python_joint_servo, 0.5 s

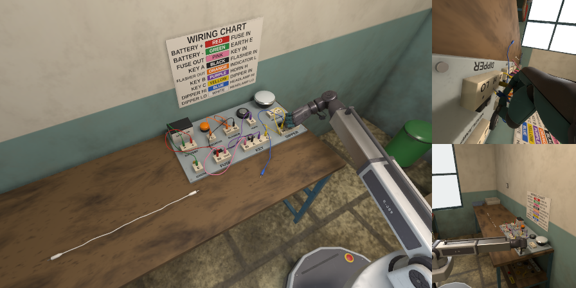R joints 14 94 237 63 -93 -155, 811 7 60, 68 47 -56, -57 82 -1, 0, tips 19 37 104, 19 57 103, 7 33 77, -9 29 70, -18 31 63. Torso joints 438. Base. Camera 187 615 841, 61 -23 -76, -38 -92 -3
arm.servo_j([0.245, 1.639, 0.237, 1.099, -1.615, -2.710])
arm.gripper.move(0.000)
arm.move_thumb(0.019, 0.037, 0.104)
arm.move_index(0.019, 0.057, 0.103)
arm.move_middle(0.007, 0.033, 0.077)
arm.move_ring(-0.009, 0.029, 0.070)
arm.move_little(-0.018, 0.031, 0.063)
torso.move(0.438)
base.move(0.000, 0.000, 0.000)

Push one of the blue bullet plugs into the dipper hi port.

arm.servo_j([0.250, 1.671, 0.231, 1.091, -1.608, -2.659])
arm.move_thumb(0.018, 0.041, 0.102)
arm.move_index(0.019, 0.054, 0.102)
arm.move_middle(0.007, 0.034, 0.077)
arm.move_little(-0.017, 0.031, 0.064)
